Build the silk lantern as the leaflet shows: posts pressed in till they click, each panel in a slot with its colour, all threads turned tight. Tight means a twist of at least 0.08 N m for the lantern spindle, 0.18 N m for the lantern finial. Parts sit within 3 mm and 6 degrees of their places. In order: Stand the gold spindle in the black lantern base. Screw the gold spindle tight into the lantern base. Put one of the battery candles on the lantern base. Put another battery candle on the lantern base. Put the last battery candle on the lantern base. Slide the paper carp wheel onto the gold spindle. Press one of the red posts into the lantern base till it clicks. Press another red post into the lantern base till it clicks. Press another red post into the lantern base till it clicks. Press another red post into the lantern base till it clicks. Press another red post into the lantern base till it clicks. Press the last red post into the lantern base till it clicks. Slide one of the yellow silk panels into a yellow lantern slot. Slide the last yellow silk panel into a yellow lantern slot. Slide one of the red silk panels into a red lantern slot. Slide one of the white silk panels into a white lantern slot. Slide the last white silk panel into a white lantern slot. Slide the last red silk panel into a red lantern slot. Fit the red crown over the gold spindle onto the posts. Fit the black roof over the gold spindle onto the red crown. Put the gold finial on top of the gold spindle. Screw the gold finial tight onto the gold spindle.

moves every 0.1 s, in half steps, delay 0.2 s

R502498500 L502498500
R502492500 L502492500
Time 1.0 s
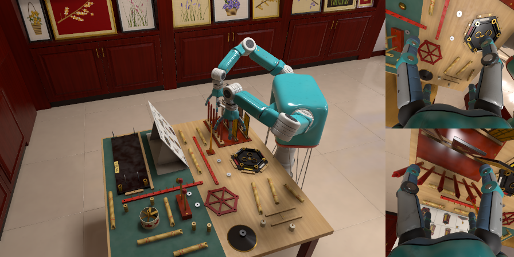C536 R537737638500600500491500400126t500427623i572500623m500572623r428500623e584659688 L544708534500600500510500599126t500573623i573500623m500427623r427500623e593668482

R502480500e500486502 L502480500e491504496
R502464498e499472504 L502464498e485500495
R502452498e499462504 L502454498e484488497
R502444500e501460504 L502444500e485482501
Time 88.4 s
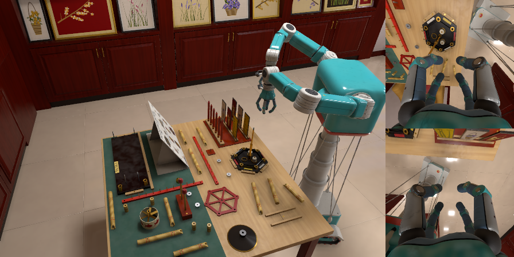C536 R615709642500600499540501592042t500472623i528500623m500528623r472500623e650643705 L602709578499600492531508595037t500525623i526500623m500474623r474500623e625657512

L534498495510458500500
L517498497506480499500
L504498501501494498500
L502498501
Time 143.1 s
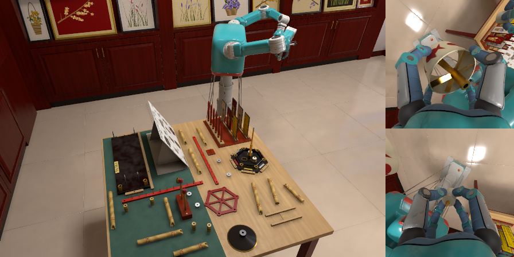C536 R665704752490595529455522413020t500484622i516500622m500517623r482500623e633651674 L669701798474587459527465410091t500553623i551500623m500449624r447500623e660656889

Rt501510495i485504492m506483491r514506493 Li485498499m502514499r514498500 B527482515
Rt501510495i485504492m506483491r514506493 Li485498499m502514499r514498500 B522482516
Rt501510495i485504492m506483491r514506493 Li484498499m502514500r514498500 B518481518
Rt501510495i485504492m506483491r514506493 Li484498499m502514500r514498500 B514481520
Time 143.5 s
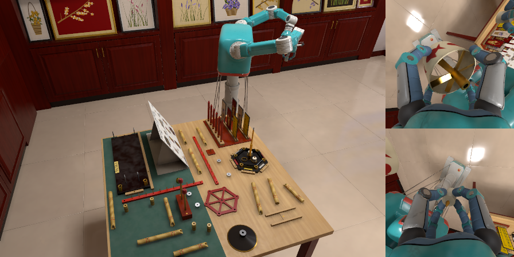C536 R675704749491595529453522414020t500484622i516500622m500517623r482500623e640651672 L680701794473587459524465409091t500553623i551500623m500449623r447500623e672656886

Rt501510495i485504492m506483491r514506493 Li484498499m502514500r514498500
Rt501510495i485504492m506483491r514506493 Li485498499m502514499r514498500
Rt501510495i485504492m506483491r514506493 Li485498499m502514499r514498500
Rt501510495i485504492m506483491r514506493 Li484498499m502514499r514498500
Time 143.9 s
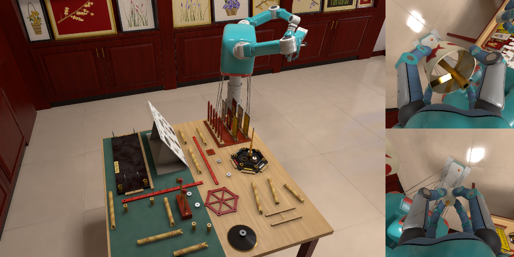C536 R680704751490595529456522413020t500484622i516500622m500517623r482500623e647651673 L683701797475587458527465410091t500553623i551500623m500449624r447500623e671656888

Rt501510495i485504492m506483491r514506493 Li484498499m502514499r514498500
Rt501510495i485504492m506483491r514506493 Li484498499m502514499r514498500
Rt501510495i485504492m506483491r514506493 Li485498499m502514500r514498500
R496496502t501510495i485504492m506483491r514506493 Li485498499m502514500r514498500
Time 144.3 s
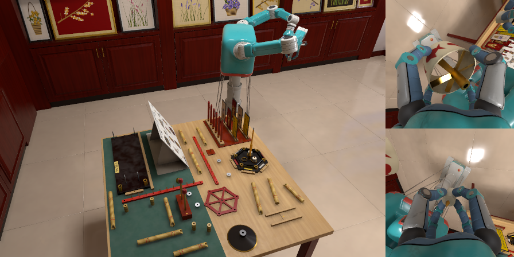C536 R680704751490595529456522413020t500484622i516500622m500517623r482500623e647651673 L683701797475587458527465410091t500553623i551500623m500449623r447500623e671656888

Rt501510495i485504492m506483491r514506493 Li484498499m502514500r514498500
Rt501510495i485504492m506483491r514506493 Li484498499m502514499r514498500
Rt501510495i485504492m506483491r514506493 Li485498499m502514499r514498500 B500500500
Rt501510495i485504492m506483491r514506493 Li485498499m502514499r514498500 B501500498
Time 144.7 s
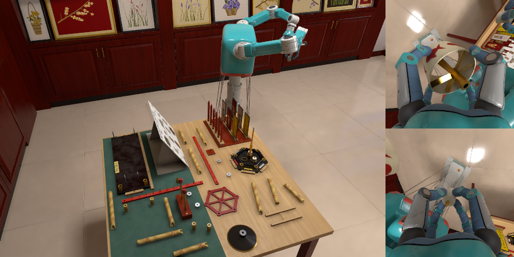C536 R680704751490595529456522413020t500484622i516500622m500517623r482500623e647651673 L683701797475587458527465410091t500553623i551500623m500449624r447500623e671656888

Rt501510495i485504492m506483491r514506493 Li484498499m502514499r514498500 B507500494
Rt501510495i485504492m506483491r514506493 Li484498499m502514499r514498500 B512500490
Rt501510495i485504492m506483491r514506493 Li484498499m502514500r514498500 B516500487
Rt501510495i485504492m506483491r514506493 Li485498499m502514500r514498500 B520499482
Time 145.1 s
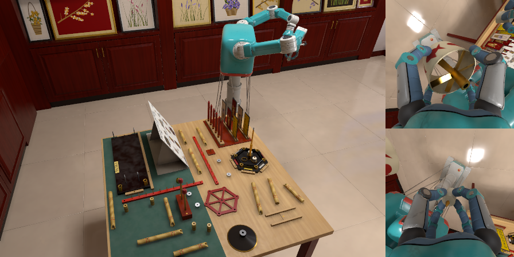C536 R679703750491595529455522414020t500484622i516500622m500517623r482500623e646651672 L683700796474587459526465410091t500553623i551500623m500449623r447500623e675656886

Rt501510495i485504492m506483491r514506493 Li485498499m502514500r514498500 B524498479
Rt501510495i485504492m506483491r514506493 Li485498499m502514499r514498500 B528497479
Rt501510495i485504492m506483491r514506493 Li484498499m502514499r514498500 B532496479
Rt501510495i485504492m506483491r514506493 Li484498499m502514499r514498500 B537496475
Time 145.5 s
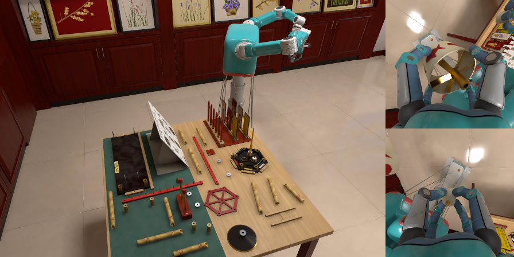C536 R685704741493595530447522418020t500484622i516500622m500517623r482500623e645651666 L693701786471587461518465408091t500553623i551500623m500449624r447500623e694656876

R499498498t501510495i485504492m506483491r514506493 Li484498499m502514499r514498500 B541495472
Rt501510495i485504492m506483491r514506493 L500498497i485498499m502514499r514498500 B544494470
Rt501510495i485504492m506483491r514506493 Li485498499m502514500r514498500 B548493468
Rt501510495i485504492m506483491r514506493 Li484498499m502514500r514498500 B552492465
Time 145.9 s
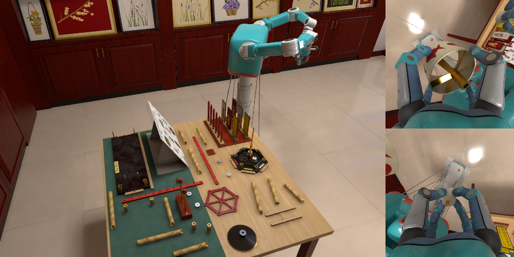C536 R694704726497595531437522426020t500484622i516500622m500517623r482500623e644651657 L708701770466587465505465406091t500553623i551500623m500449623r447500623e722656858

Rt501510495i485504492m506483491r514506493 Li484498499m502514500r514498500 B556491461
Rt501510495i485504492m506483491r514506493 L500498497i485498499m502514499r514498500 B559490456
Rt501510495i485504492m506483491r514506493 Li485498499m502514499r514498500 B562489454
Rt501510495i485504492m506483491r514506493 Li484498499m502514499r514498500 B565487451
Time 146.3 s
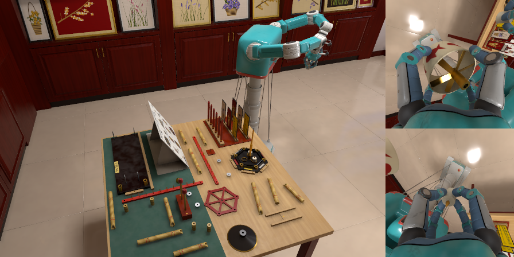C536 R703704709501595531427522436020t500484622i516500622m500517623r482500623e644651648 L723701750461587471492465407091t500553623i551500623m500449624r447500623e747656838

Rt501510495i485504492m506483491r514506493 Li484498499m502514499r514498500 B567486448
Rt501510495i485504492m506483491r514506493 Li484498499m502514499r514498500 B569484445
Rt501510495i485504492m506483491r514506493 Li485498499m502514500r514498500 B571483443
Rt501510495i485504492m506483491r514506493 Li485498499m502514500r514498500 B572481442
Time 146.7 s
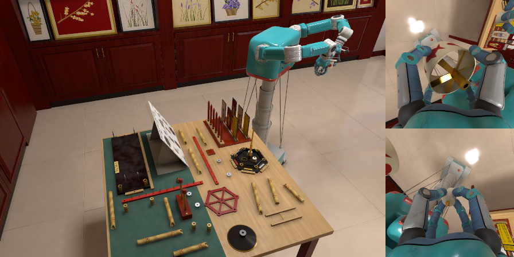C536 R712704677509595529413522455020t500484622i516500622m500517623r482500623e640651631 L742701712455587481470465411091t500553623i551500623m500449623r447500623e789656787

R498498499t501510495i485504492m506483491r514506493 L498498499i484498499m502514500r514498500 B573479441
Rt501510495i485504492m506483491r514506493 Li484498499m502514499r514498500 B575477439
Rt501510495i485504492m506483491r514506493 Li485498499m502514499r514498500 B575475438
R498498498t501510495i485504492m506483491r514506493 L498498498i485498499m502514499r514498500 B575473437
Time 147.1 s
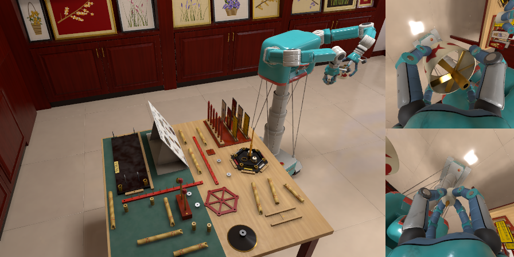C536 R714704644515595527405522476020t500484622i516500622m500517623r482500623e633651616 L751701671452587492450465421091t500553623i551500623m500449624r447500623e815656731

Rt501510495i485504492m506483491r514506493 Li484498499m502514499r514498500 B575472438
Rt501510495i485504492m506483491r514506493 Li484498499m502514499r514498500 B575469439
Rt501510495i485504492m506483491r514506493 Li484498499m502514500r514498500 B574467438
Rt501510495i485504492m506483491r514506493 Li485498499m502514500r514498500 B573465438
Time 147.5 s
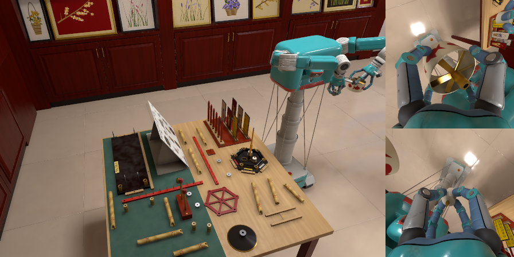C536 R709704613521595523402522498020t500484622i516500622m500517623r482500623e625651605 L751701632451587503434465434091t500553623i551500623m500449623r447500623e826656684

Rt501510495i485504492m506483491r514506493 Li485498499m502514500r514498500 B572463439
R496498503t501510495i485504492m506483491r514506493 Li485498499m502514499r514498500 B572461442
Rt501510495i485504492m506483491r514506493 Li484498499m502514499r514497500 B572459444
Rt501510495i485504492m506483491r514506493 Li484498499m502514499r514497500 B571457445
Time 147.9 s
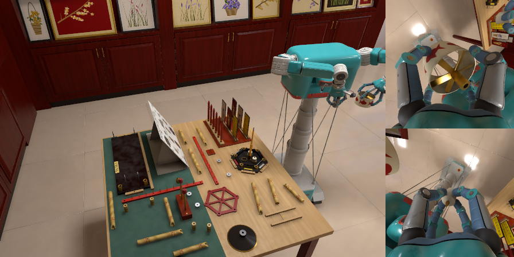C536 R694704578526595516406522525020t500484622i516500622m500517623r482500623e609652592 L739701584454587516418465455091t500553623i551500623m500449624r447500623e825656606

Rt501510495i485504492m506483491r514506493 Li484498499m502514499r514498500 B570456447
R499496503t501510495i485504492m506483491r514506493 Li485498499m502514499r514497500 B570454450
Rt501510495i485504492m506483491r514506493 Li485498499m502514499r514497500 B570453453
Rt501510495i485504492m506483491r514506493 Li484498499m502514500r514497500 B568452454
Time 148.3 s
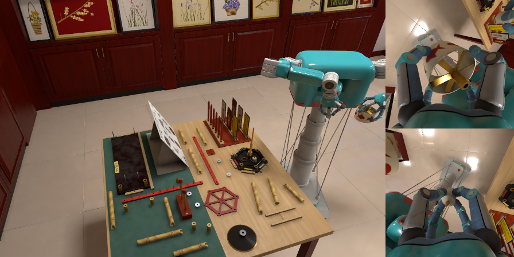C536 R674704553529595510414522546020t500484622i516500622m500517623r482500623e595652587 L720701549459587526410465475091t500553623i551500623m500449623r447500623e808656552

Rt501510495i485504492m506483491r514506493 L498498501i484498499m502514500r514497500 B566451456
Rt501510495i485504492m506483491r514506493 Li484498499m502514500r514497500 B563450462
Rt501510495i485504492m506483491r514506493 Li485498499m502514499r514497500 B559449466
Rt501510495i485504492m506483491r514506493 Li485498499m502514499r514497500 B554448469
